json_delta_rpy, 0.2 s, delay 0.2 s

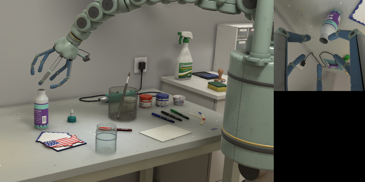R 671 512 206, 48 38 -79, -40 90 19, 78, tips 0 -45 191, 43 -14 191, 26 36 191, -26 36 191, -43 -14 191. Camera -903 1176 602, 79 -56 -25, -56 -82 5

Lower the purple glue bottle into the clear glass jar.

{"arm": {"position": {"x": 0.6, "y": 1.0, "z": -11.1}, "rotation": {"roll": -0.1, "pitch": -0.7, "yaw": 0.1}}}
